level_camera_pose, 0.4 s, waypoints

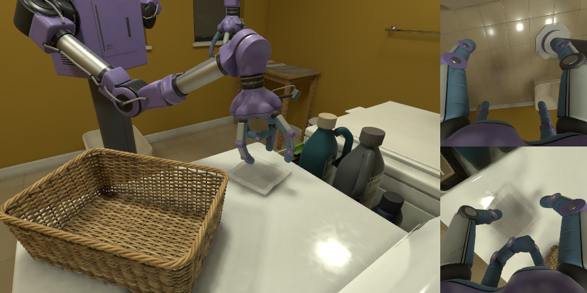R 117 349 610, 17 98 -15, -66 0 -75, 75, tips 0 -47 179, 84 0 179, 0 47 179, 26 0 114. L 57 201 1339, 0 100 0, -36 0 -93, 195, tips 0 110 179, 110 0 179, 0 -110 179, -110 0 179. Camera 427, 1 48 88, 100 -1 0
R529587402517598485434500425075t500500500i500500500m500500500r500500500 L514550585500600500464500407195t500500500i500500500m500500500r500500500

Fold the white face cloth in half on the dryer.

R529602403517597486436500424075
